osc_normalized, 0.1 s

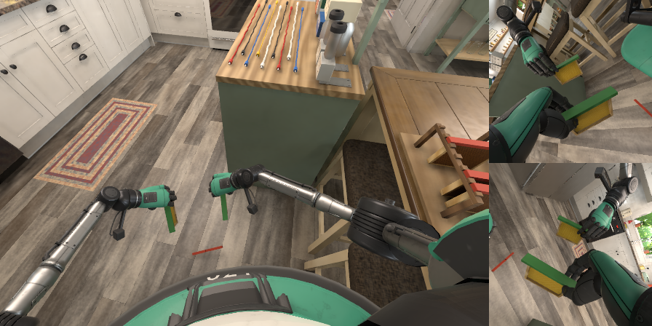R 449 24 700, 34 3 -94, -4 100 2, 15, tips 15 31 124, 21 60 126, 4 60 126, -13 60 122, -28 56 109. L 435 235 687, 32 -2 -95, -5 100 -4, 0, tips 17 -39 123, 21 -54 125, 3 -52 125, -12 -52 120, -27 -52 110. Base. Head -8 52. Camera 92 -10 1385, 58 -9 -81, -14 -99 1

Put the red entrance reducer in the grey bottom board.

[0.002, 0.000, 0.027, 0.000, 0.000, 0.000, 1.00, 0.000, 0.000, 0.000, 0.000, -0.010, -0.001, 0.000, 0.000, 0.000, 0.000, 0.000, 0.000, 0.000, 0.000, 0.000, 0.002, 0.000, 0.028, 0.000, 0.000, 0.000, 1.00, 0.000, 0.000, 0.000, 0.000, 0.000, 0.000, 0.000, 0.000, 0.000, 0.000, 0.000, 0.000, 0.000, 0.000, 0.000, 0.000, 0.000, 0.000, 0.000, 0.000]
